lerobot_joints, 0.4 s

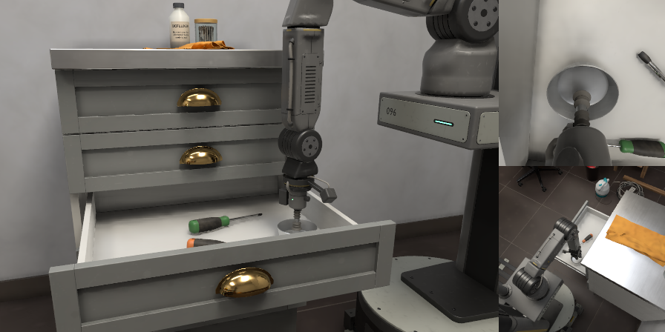R joints 6 69 0 111 -18 0 70, 417 -39 21, 0 0 -100, 85 53 0, 40. Torso joints 354. Camera 789 755 409, -30 -92 -27, -95 31 0
{"j1.pos": 6.2, "j2.pos": 69.4, "j3.pos": -0.1, "j4.pos": 110.8, "j5.pos": -18.0, "j6.pos": -0.4, "j7.pos": 69.7, "grip.pos": 100, "t1.pos": 354.4}

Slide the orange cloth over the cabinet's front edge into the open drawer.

{"j1.pos": 8.5, "j2.pos": 53.7, "j3.pos": 2.3, "j4.pos": 119.6, "j5.pos": -17.2, "j6.pos": 7.0, "j7.pos": 67.9, "grip.pos": 100, "t1.pos": 354.4}
